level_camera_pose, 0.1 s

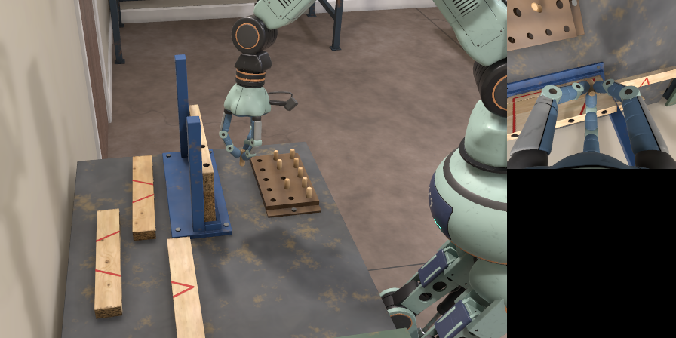R -14 709 1121, -9 98 -19, -48 -21 -85, 7, tips 0 -11 145, 10 6 145, -10 5 145. Base. Camera 876, 1 56 83, 100 -1 0
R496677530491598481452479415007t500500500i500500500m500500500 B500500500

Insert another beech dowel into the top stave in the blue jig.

R487670527489597478448475418000t500509495i488493492m512493493
